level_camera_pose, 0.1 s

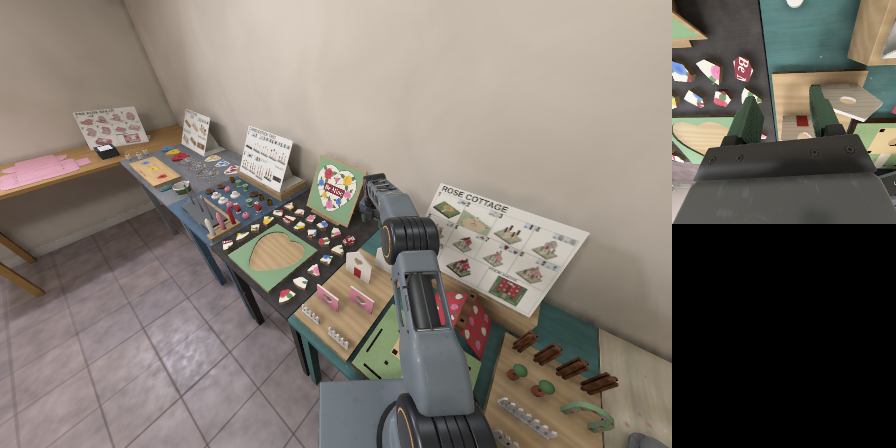R 150 580 689, 11 98 18, 85 1 -53, 58. Base. Camera 766, 0 66 75, 100 0 0
R538645422511598518585501447058 B500500500

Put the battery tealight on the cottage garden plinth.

R538646423511598518584501446058 B537499462
